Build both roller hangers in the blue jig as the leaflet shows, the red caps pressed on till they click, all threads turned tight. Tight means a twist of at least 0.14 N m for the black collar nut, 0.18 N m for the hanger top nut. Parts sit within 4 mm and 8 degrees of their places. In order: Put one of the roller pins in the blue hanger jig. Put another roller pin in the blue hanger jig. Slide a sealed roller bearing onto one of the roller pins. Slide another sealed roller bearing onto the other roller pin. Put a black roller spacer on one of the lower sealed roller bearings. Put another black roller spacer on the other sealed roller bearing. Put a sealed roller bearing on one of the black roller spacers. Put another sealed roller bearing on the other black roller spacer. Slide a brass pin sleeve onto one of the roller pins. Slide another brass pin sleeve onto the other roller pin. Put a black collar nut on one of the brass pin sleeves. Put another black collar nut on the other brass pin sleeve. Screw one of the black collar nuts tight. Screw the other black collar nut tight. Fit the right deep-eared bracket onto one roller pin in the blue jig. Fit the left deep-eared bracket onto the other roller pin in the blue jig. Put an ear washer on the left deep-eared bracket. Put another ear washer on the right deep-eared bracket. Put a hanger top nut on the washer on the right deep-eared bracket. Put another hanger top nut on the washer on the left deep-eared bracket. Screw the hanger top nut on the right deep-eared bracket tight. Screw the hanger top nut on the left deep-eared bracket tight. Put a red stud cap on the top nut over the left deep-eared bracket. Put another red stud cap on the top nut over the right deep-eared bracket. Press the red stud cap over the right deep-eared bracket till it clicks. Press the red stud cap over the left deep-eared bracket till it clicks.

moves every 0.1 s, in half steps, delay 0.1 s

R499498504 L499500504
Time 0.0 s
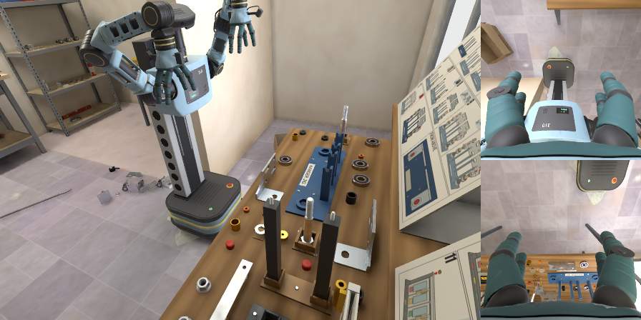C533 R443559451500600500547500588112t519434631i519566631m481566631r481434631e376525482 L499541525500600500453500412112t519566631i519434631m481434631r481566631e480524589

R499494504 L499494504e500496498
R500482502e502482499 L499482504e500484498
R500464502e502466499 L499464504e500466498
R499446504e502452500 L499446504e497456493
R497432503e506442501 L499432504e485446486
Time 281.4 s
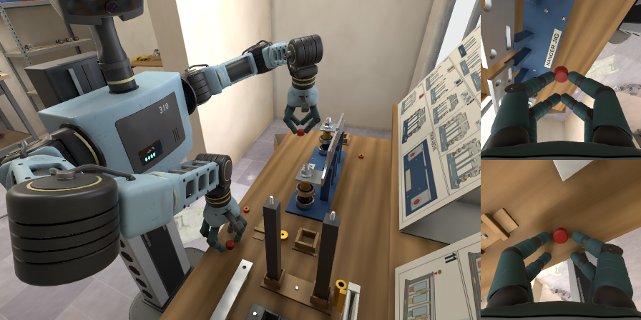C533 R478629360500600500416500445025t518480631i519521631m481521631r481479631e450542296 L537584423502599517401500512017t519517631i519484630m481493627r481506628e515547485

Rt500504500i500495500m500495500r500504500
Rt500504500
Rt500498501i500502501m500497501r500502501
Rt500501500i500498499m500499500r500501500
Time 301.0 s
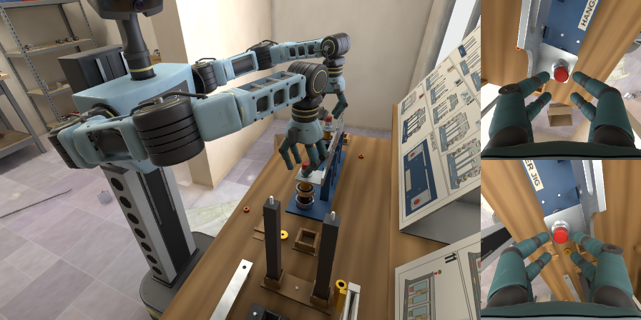C533 R531592383500600500569500427032t518476631i519524631m481523631r481476631e466540341 L569592458500600500401500512032t519524631i519476631m481477631r481524631e517551513

R446430510e477458482 L456430531
R416426518 L433428550500500498500
R394432523 L413434564
R394446523 L416446563
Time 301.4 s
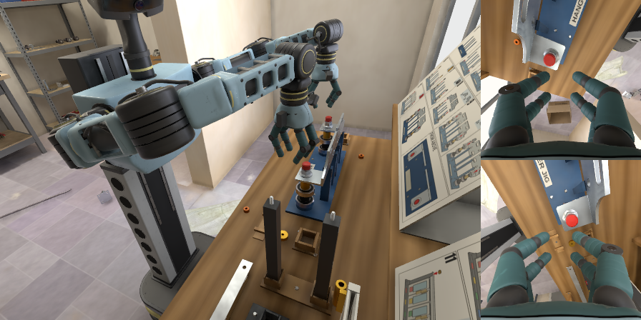C533 R525583385501600500569500427032t518476631i519524631m481524631r481476631e463535338 L564583462500600500401500512032t519524631i519476631m481476631r481524631e514549517

R410462516 L428460553
R438476510 L451476536
R466488504
L488494507
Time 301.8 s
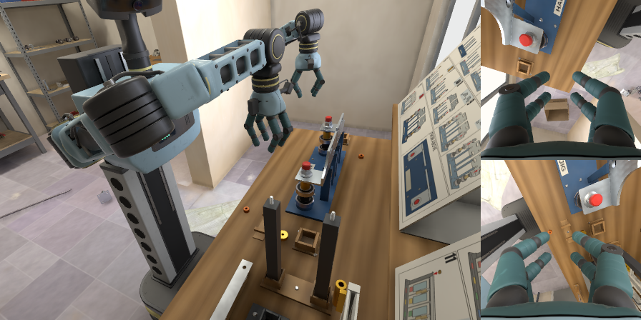C533 R509576388501600500569499427032t518476631i519524631m481524631r481476631e457530333 L551575472501600499401501512032t519524631i519476631m481476631r481524631e506550526

hold
hold
hold
L496498499
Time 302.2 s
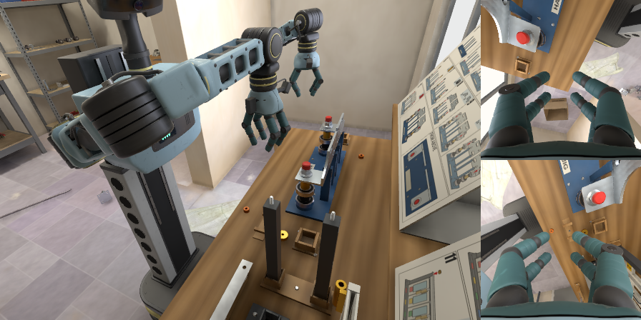C533 R509575389500600500569500427032t518476631i519524631m481524631r481476631e457530333 L551575473500600500401500512032t519524631i519476631m481476631r481524631e506550527

hold
hold
hold
hold
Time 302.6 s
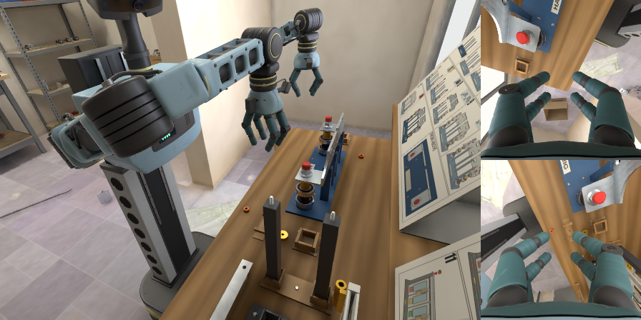C533 R509575389500600500569500427032t518476631i519524631m481524631r481476631e457530333 L551575473500600500401500512032t519524631i519476631m481476631r481524631e506550527

R496498499
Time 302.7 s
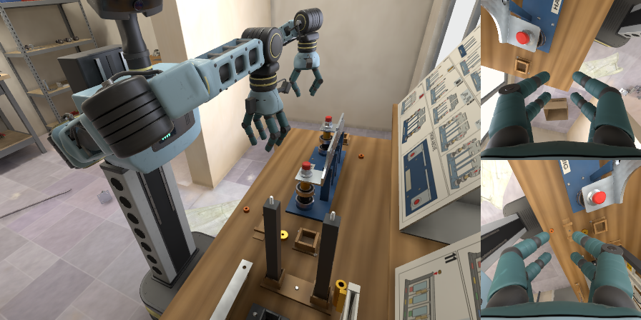C533 R509575389500600500569500427032t518476631i519524631m481524631r481476631e457530333 L551575473500600500401500512032t519524631i519476631m481476631r481524631e506550527

done
